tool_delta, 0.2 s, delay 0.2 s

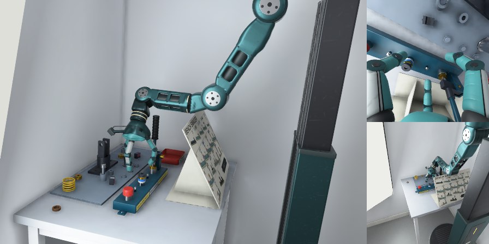R -138 468 1164, 4 100 0, 33 -2 94, 87, tips 0 -57 152, 43 25 153, -42 24 152. Base. Camera 563, 2 25 97, 100 -8 0

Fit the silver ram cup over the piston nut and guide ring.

R518520499499499528469t500516500i485491500m513492500
